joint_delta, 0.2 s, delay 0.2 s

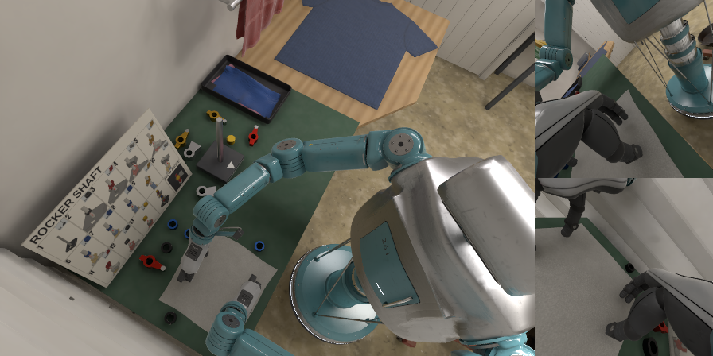R joints 60 26 -49 72 60 -62 -19, 619 -146 27, 4 -3 -100, 68 74 0, 52, tips 15 14 125, 21 80 126, 4 80 125. L joints 79 2 -80 46 108 -82 -95, 498 -22 28, 4 -4 -100, 68 74 0, 52, tips 15 -13 125, 21 -80 125, 4 -81 126. Torso joints 304. Base. Camera 570 53 1012, -21 -39 -90, -96 25 11

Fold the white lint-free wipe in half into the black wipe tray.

R492491498480497518487501t500500500m500500500 L488489500472494504479500t500500500i500500500m500500500 B500500500
